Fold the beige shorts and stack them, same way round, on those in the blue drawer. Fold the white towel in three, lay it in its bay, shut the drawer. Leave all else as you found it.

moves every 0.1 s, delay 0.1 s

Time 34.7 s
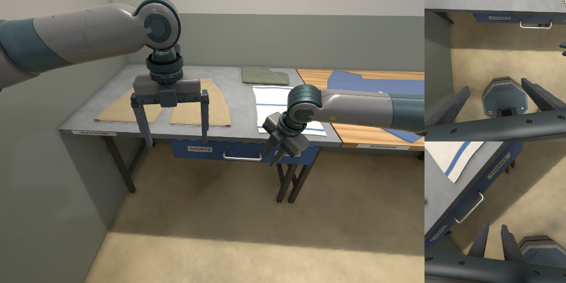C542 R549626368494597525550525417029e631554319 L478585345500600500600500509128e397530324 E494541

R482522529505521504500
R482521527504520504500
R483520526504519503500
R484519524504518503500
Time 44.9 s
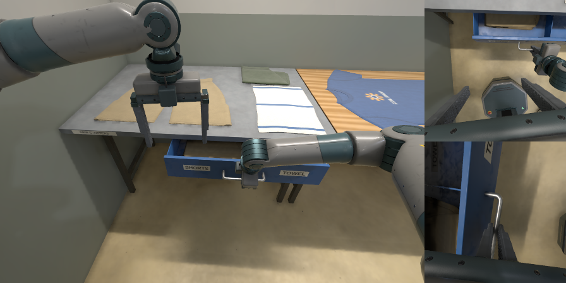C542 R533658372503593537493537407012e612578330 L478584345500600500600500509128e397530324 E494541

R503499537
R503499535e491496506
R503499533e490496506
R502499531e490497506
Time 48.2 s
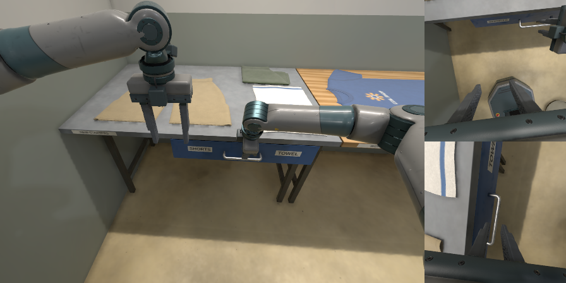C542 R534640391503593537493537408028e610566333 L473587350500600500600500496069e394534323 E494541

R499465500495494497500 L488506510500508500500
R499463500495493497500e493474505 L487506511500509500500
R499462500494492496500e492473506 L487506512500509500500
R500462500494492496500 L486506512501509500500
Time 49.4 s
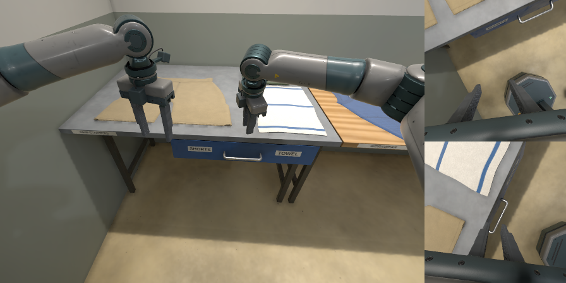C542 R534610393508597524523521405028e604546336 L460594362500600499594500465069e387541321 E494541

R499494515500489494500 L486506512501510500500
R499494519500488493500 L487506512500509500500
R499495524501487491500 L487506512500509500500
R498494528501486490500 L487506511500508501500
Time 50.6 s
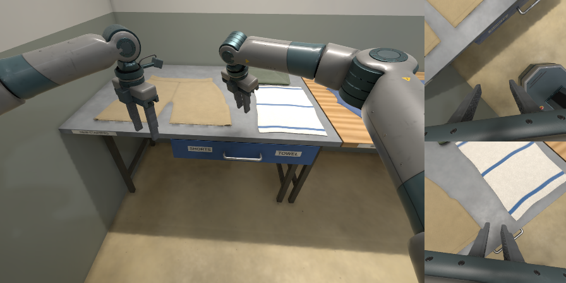C542 R533605420524592530566507425028e581541343 L448600374500600500581500441069e384546319 E494541

R499496527502491492500 L495501504500504500500
R499497523502492493500 L496501503500503500500
R499497517501494495500 L497501502
R500498512501496497500
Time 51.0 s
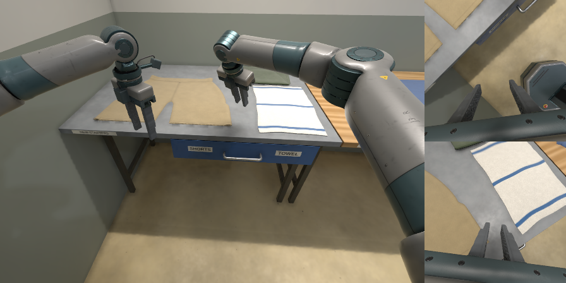C542 R532604429529589534574502433028e572541345 L446601375500600500578500437069e384547319 E494541

L499499500500501500500
hold
hold
L501499499
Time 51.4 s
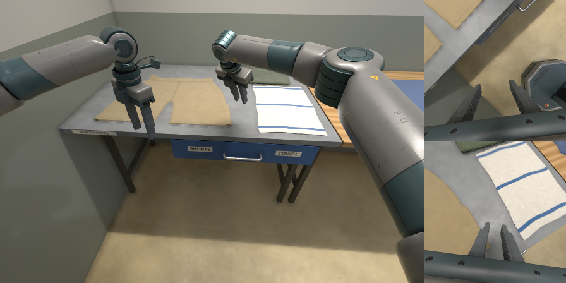C542 R532604433530588536577500436028e570541345 L446602376500600500577500436069e383547319 E494541

hold
hold
hold
hold
L501498498
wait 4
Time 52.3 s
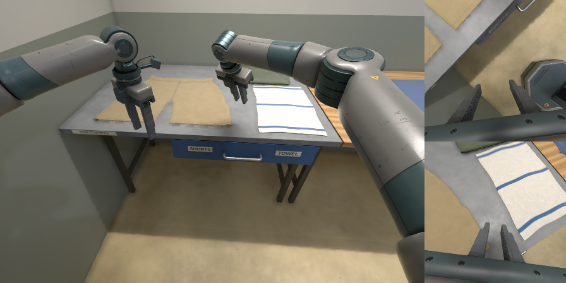C542 R532604433530588536577500436028e570541345 L446601376500600500577500436069e384547319 E494541

B501499501
B505497504
B510495508
L501500500 B516492512
B522489516
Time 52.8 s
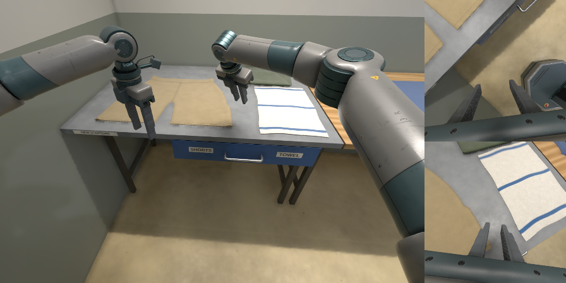C542 R532604433530588536577500436028e570542346 L446601376500600500577500436069e384547320 E494541

B527487520
B531485523
B535482526
B540480530
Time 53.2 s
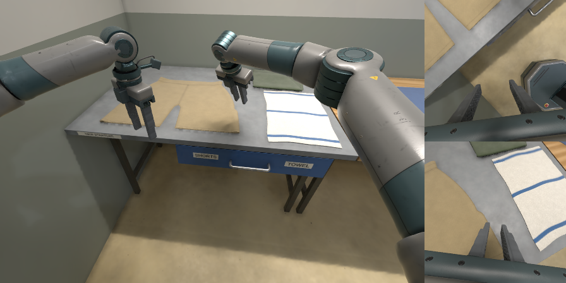C542 R532604433530588536577500436028e569542345 L446602376500600500577500436069e384547319 E494541

B544479533
B547478535
B550476537
B552475539
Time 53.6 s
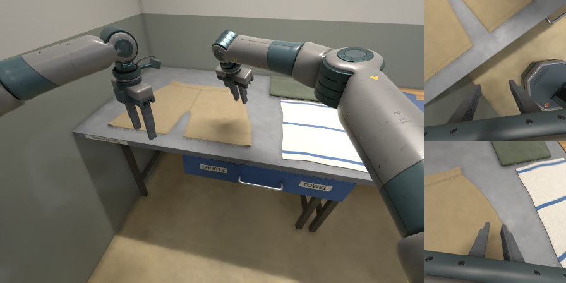C542 R532604433530588536577500436028e569542345 L446601376500600500577500436069e383547319 E494541

B554474541
B555474541
B556473542
B556473542
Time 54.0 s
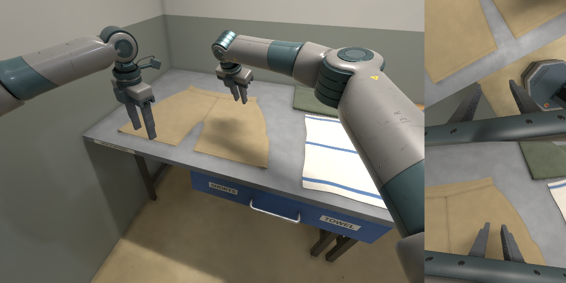C542 R532604433530588536577500436028e569542345 L446601376500600500577500436069e383547319 E494541

B555474541
B554475540
R500498498 B552475539
B550476538
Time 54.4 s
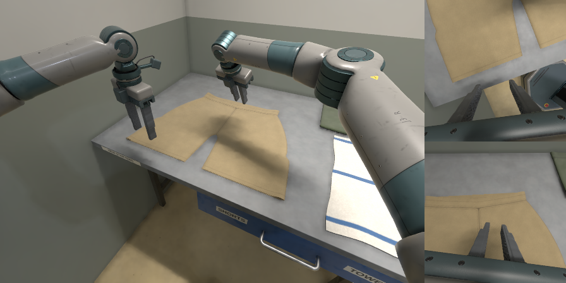C542 R532604433530588536577500436028e569541345 L446601376500600500577500436069e383547319 E494541

B547477536
B544478533
B540480530
B536483527
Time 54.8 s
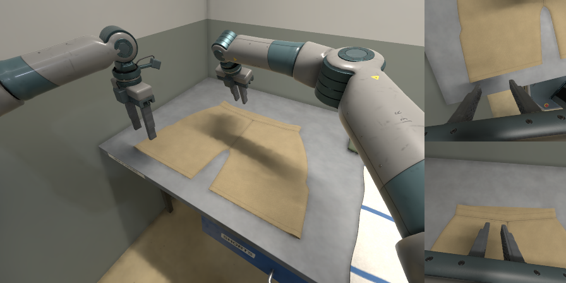C542 R532604432530588536577500436028e570541345 L446601376500600500577500436069e383547318 E494541

B532485524
B527487520
B522489516
B516491512
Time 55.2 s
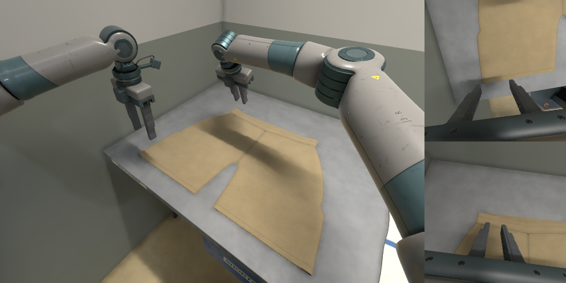C542 R532604432530588536577500436028e570541345 L446601375500600500577500436069e383547318 E494541

B510494508
B505497504
hold
hold
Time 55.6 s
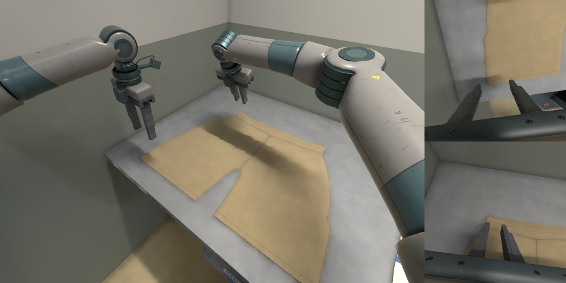C542 R532604432530588536577500436028e570541345 L446601375500600500577500436069e383547318 E494541

hold
hold
hold
E492510
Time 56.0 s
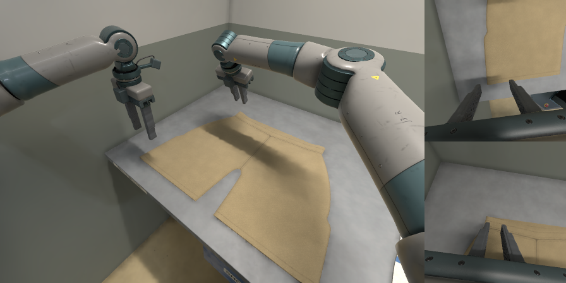C542 R532604433530588536577500436028e570541345 L446601376500600500577500436069e384547319 E494541

E478529
E465546
E466546
hold
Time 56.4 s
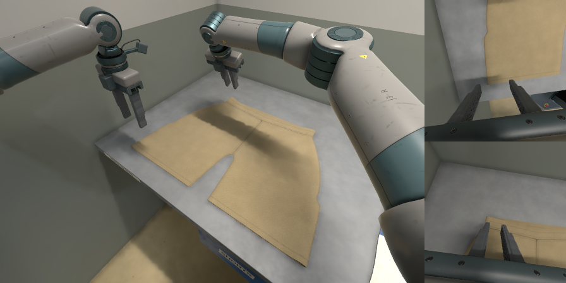C548 R518602435528588538581500441028e562540351 L436600373500600500581500441069e378545312 E490547

hold
hold
hold
hold
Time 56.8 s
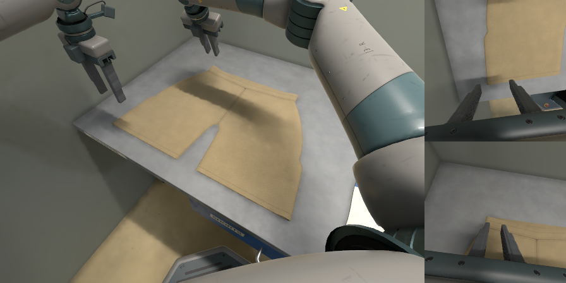C554 R502600438525588540585500448028e552538356 L425598369500600500585500448069e372543303 E486553

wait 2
R501500499500500500522 L500500499500500500480
R501502500 L500503499
R501505501499500501500 L500507499
R502509503498500501500 L500511499
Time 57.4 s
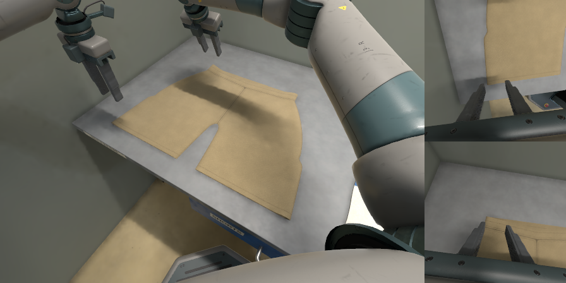C554 R502601438524588540585500448050e552538357 L425598369500600500585500448049e372543303 E486553

R502512504497500502500 L499514499500501500500
R502515505497500502500 L499517499
R502517506497500502500 L498519499
R502518506497500502500 L499522499
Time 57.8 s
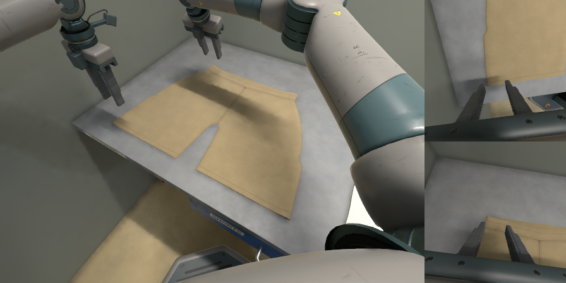C554 R503605439523590537585500448050e551540357 L425603369500600500585499447049e371546303 E486553

R503520507496499503500 L498523499500501500500
R503520507496499503500 L498524499
R504520507496500503500 L498524499
R503520507496500503500 L499524499501501500500
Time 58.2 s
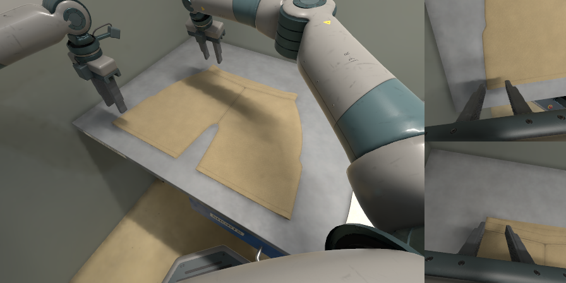C554 R503612442520592533585500448050e548545357 L424611368500600499585499447049e371550302 E486553

R502519506496500502500 L498522499
R502517506497500502500 L498521499500501501500
R503515505498500502500 L499518499
R503513504498500502500 L500515500
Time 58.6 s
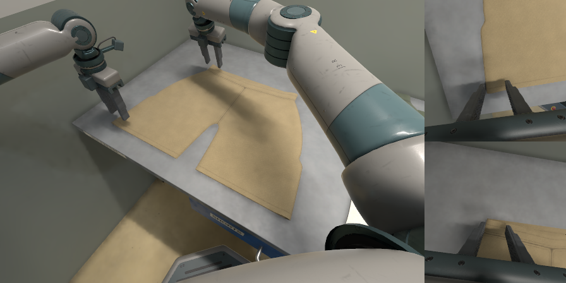C554 R504619445518594528585500448050e543549357 L423619368500600500584500446049e370555302 E486553

R502509502 L500511499
R501506501 L500507499e502502502
L500504499
hold
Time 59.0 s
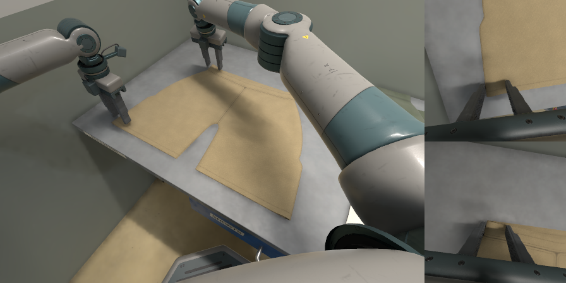C554 R504622446516595527585500448050e540552356 L423623368500600500584500446049e370557302 E486553

R502499498500500500500
hold
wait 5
R501498497
hold
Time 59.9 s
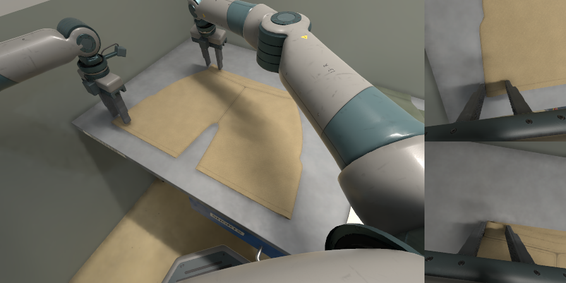C554 R504621446516595527585500448050e539552356 L423623369500600500584500446049e370556302 E486553

hold
hold
R501500498 L500500499
R501502498 L500501499
R500504498 L500503499
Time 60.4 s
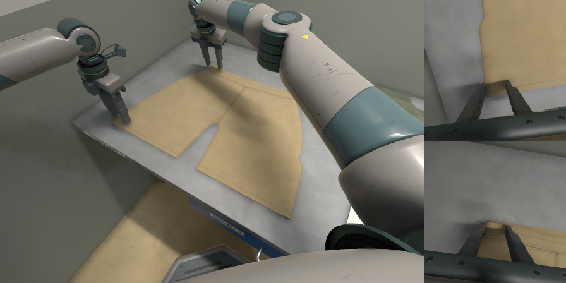C554 R504621446516595527585500448050e540552356 L423623369500600500584500446049e370556302 E486553

R500506497 L500505499
R500507497 L500506499
R501507498 L500506499
R501505498 L500505499
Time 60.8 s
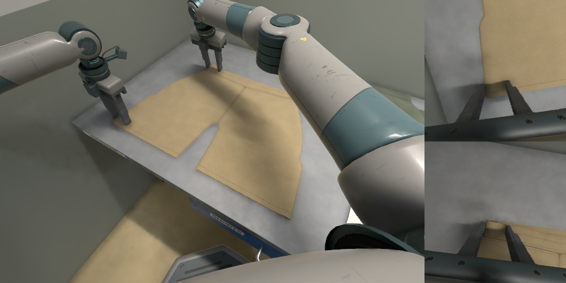C554 R504624446516595526585500448050e539553356 L423625369500600500584500446049e370557302 E486553

R501504498 L500503499
L500502499
hold
hold
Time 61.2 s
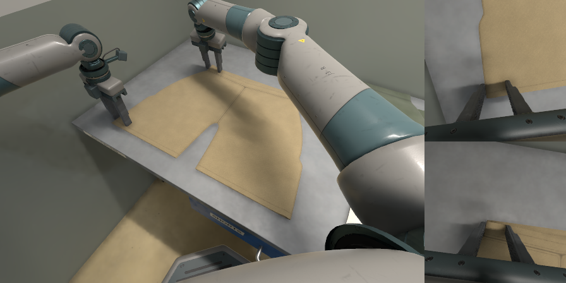C554 R504625446516595527585500448050e539554356 L422626369500600500584500446049e370558302 E486553

R502502497500500500497 L501501499500501500497
L502501498500501500508
R504502496500500501497 L504501497500500500497
R506502495 L506501496
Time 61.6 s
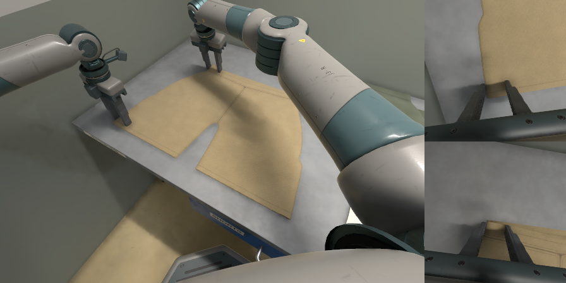C554 R504625446517595527585499448044e539554356 L423626369500600500584500445047e370558302 E486553

R507502494500500501497 L507501495500500501497
R508502494 L508501495
R509502494500500500497 L508501495500500501497
R509502494 L507501495500500500500
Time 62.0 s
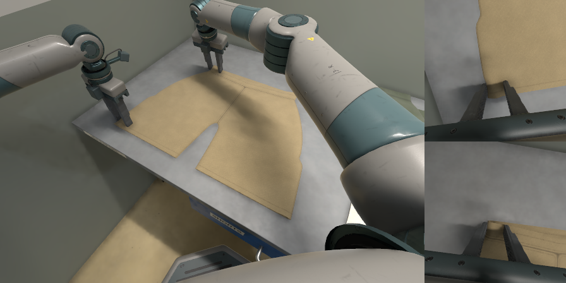C554 R506625445516595527585500448037e544553357 L425626367500600500584500445037e370558302 E486553

R507502495499500500497 L506501495500500500497
R506501496 L505501496
R504501497500500501497 L503501497500500500497
hold
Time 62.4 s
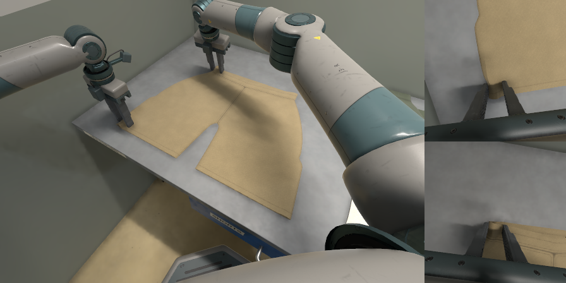C554 R508625444516595526586500448031e547553357 L426626366500600500584500445031e370558302 E486553

R502501498500500500497 L501501499500500500497
hold
R501502499500500500497 L500501499500500500497
hold
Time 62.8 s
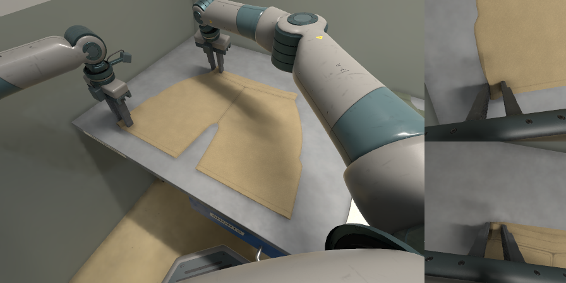C554 R508625444516595526586500448025e548553357 L427626366500600500584500445025e370558302 E486553

R501502499500500500497 L500501499500500500497
hold
R501501499500500500497 L500501499500500501497
hold
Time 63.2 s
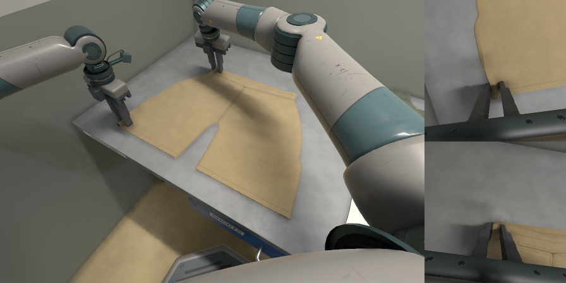C554 R508625444516595526585500448020e548553357 L426626366501600500584500445019e370558302 E486553

R501501499500500500497 L500501499500500501497
hold
R501502499500500500497 L500501499500500500497
hold
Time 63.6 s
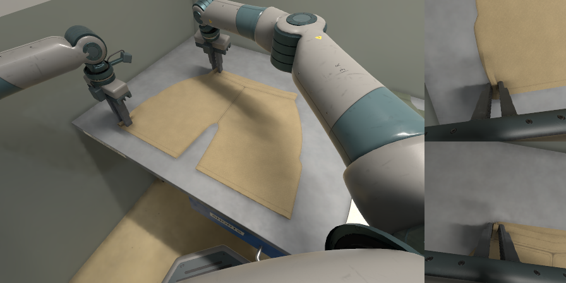C554 R508625444516595526585500448014e548553357 L427626366500600500584500445014e370558302 E486553

R501501498500500501497 L500501499500500500497
R501501498500500501495 L500501499500500500495
R501501498500500500496 L501501499500500500495
R501501498500500500496
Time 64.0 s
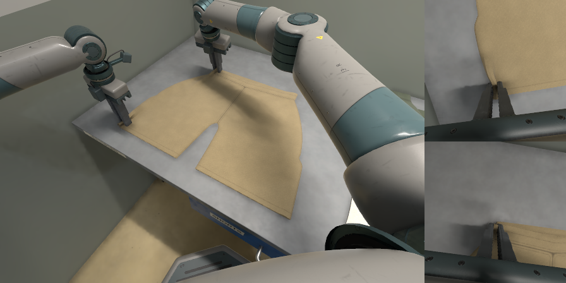C554 R508625444516595526585500448010e548553357 L426626366500600500584500445011e370558302 E486553

R502501498 L502500498500500500496
R502501498500500500497 L502500498500500500504
hold
hold
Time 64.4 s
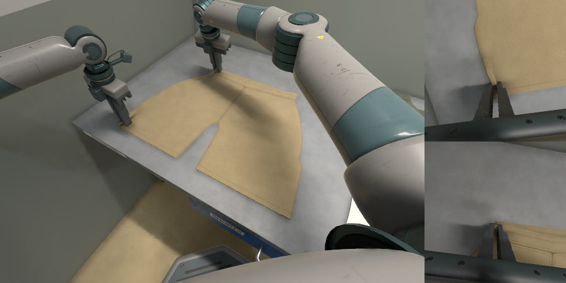C554 R508624443516595526585500448008e549553357 L427625366500600500584500445010e370558302 E486553

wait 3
R503496498 L503491498
R505491497 L506482496
R508485495 L510472493
R509481494 L514468491500499501500
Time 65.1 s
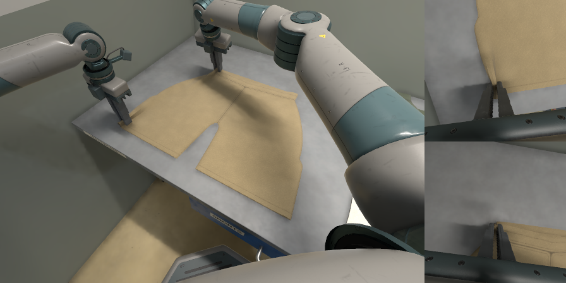C554 R509623443516595526585500448008e550552357 L428623365500600500584500445010e370557302 E486553

R511479492 L517465489
R512479492 L520465487
R513479491 L523464486
R514480491 L525464484499500500500e510478508
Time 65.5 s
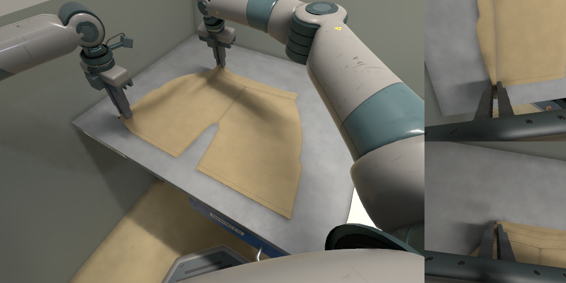C554 R512617441516595526586500448008e556548357 L433612362500600501584501446010e371552303 E486553

R515479490 L526464484
R516479490 L527465483499499500500
R517480489 L528466482
R517481489 L529467482
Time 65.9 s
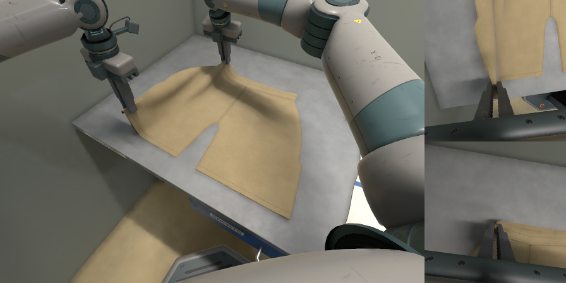C554 R517611438516595526585500448008e563544357 L442601357500600500584501446010e374545305 E486553

R517481489 L529467482
R517481489 L529469481
R517482489 L530470481
R517483489 L530472480500499500500e516480508
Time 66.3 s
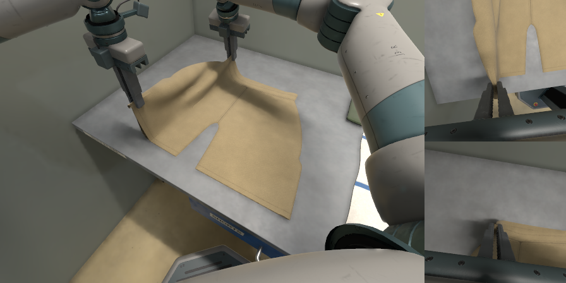C554 R522605435516595526585500448008e571541356 L451590351500600500585500447010e379539308 E486553

R518484489500500501500 L530472481e518468506
R518485488501499502500 L530473481501499501500e520464505
R518485488 L530474481501499502500e522467506
R517485488502499503500 L531476480501499502500e524474507
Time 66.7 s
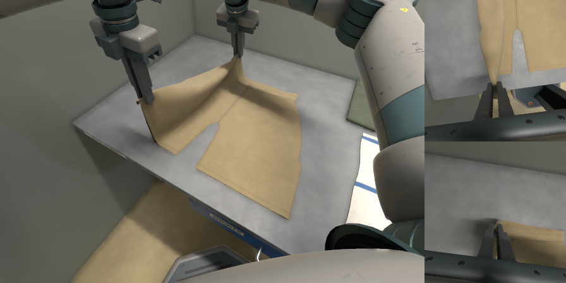C554 R528600431515595527586501449008e579538354 L461582345499600501585502448010e385529310 E486553

R516486489 L530478480501499502500
R517488489501499503500 L529479481501500502500
R516489489501499502500 L529481481502500503500
R516489489501499502500 L528482482
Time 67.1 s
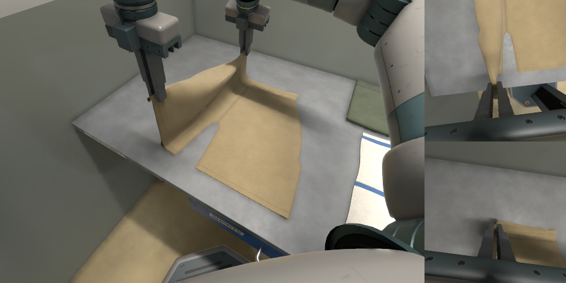C554 R533596428512595529586505449008e588536352 L471574339496600502586505448010e392520312 E486553

R515490489501499502500 L527485482501499502500
R515491490501499502500 L525487483501499502500
R513493491 L523490484
R512495492501500501500 L520492486501500501500
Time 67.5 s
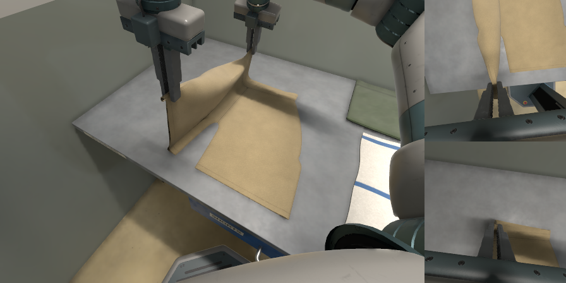C554 R538593425509595530587508451008e596536349 L480570334493600504586508449010e401514315 E486553

R507496494 L514495489
hold
L502498497500500500500
R499499498500500500500
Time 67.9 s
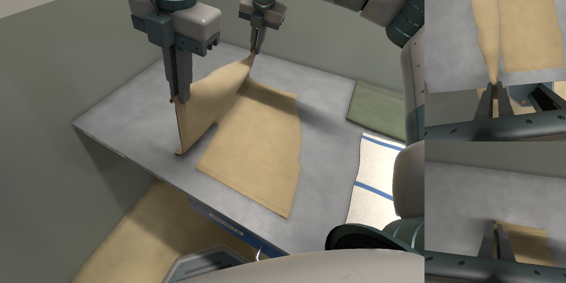C554 R541593423508595531587509451008e600535347 L484568331492600505586509449010e406512316 E486553

hold
hold
hold
hold
